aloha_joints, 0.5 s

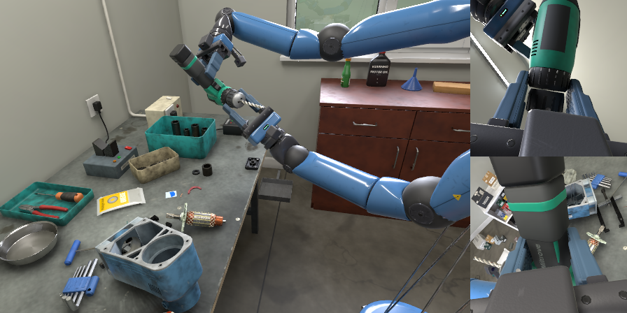R joints 9 68 38 62 -101 -50, 759 -131 1225, 9 87 -49, 86 -32 -41, 46. L joints -34 25 65 -157 -43 8, 669 -109 1167, 76 -19 61, 56 67 -49, 48. Torso joints 720. Camera 462 637 1456, 24 -83 -51, -97 -25 -5
[-0.593, 0.432, 1.130, -2.735, -0.744, 0.143, 0.51, 0.164, 1.193, 0.655, 1.089, -1.757, -0.874, 0.49, 0.720]

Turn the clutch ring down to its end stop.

[-0.596, 0.419, 1.150, -2.735, -0.744, 0.139, 0.75, 0.164, 1.188, 0.670, 1.094, -1.769, -0.858, 0.38, 0.720]
